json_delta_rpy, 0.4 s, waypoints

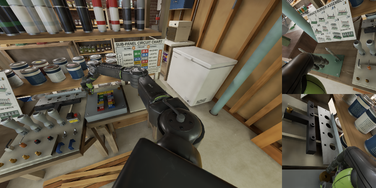R 663 -370 913, 0 3 -100, 96 29 1, 9, tips 16 29 124, 15 63 126, 6 45 70, -10 42 62, -22 41 56. L 574 137 1146, 0 0 -100, -100 0 0, 96, tips 15 12 123, 21 -106 124, 4 -106 125, -13 -107 122, -28 -104 102. Base. Head -61 40. Camera 65 -76 1357, 37 -67 -64, -88 -48 0

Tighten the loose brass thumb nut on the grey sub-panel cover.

{"right": {"position": {"x": 0.0, "y": 0.8, "z": 0.4}, "grip": 0.16, "thumb": {"thumb_x": -7.9, "thumb_y": -2.6, "thumb_z": -0.1}, "index": {"index_x": 7.2, "index_y": 4.1, "index_z": 0.1}, "middle": {"middle_x": 0.0, "middle_y": -0.1, "middle_z": -0.4}, "ring": {"ring_x": 0.0, "ring_y": 0.0, "ring_z": 0.1}, "little": {"little_x": 0.3, "little_y": 0.0, "little_z": -0.4}}, "left": {"position": {"x": 0.0, "y": 0.2, "z": 0.0}}, "base": {"forward": -0.1, "left": 0.2, "turn_left": 0.0}}
